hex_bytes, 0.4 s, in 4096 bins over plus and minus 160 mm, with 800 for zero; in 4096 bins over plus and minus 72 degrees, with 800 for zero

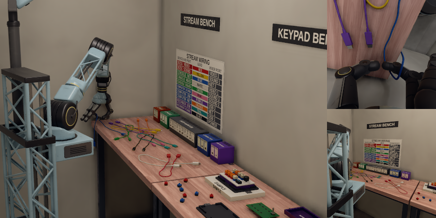R -386 794 3124, -4 100 -2, -82 -5 -58, 4, tips 0 -16 158, 30 125 157, 0 11 160, -30 119 162. Base. Camera 818, 0 23 97, 100 -1 0

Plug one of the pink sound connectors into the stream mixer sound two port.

88D8835D1800800800FF08008358058008008008007B9803800800800800800800
